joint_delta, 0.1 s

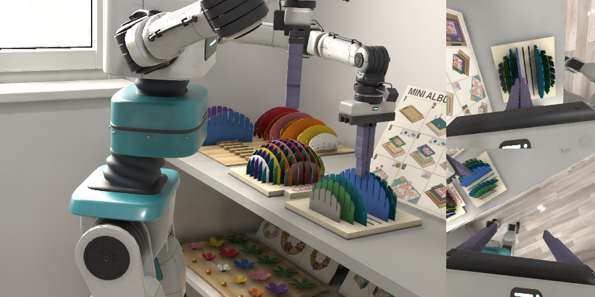R joints 116 52 -84 122 119 -103 74, 329 -200 325, 0 0 -100, 0 -100 0, 128. L joints 84 21 -89 84 84 -88 10, 500 75 110, 1 0 -100, -80 -60 -1, 1. Torso joints 387. Base. Camera 334 -1607 573, -9 96 -25, 99 11 4

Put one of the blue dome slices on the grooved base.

L500500500500500500500511 B500500500
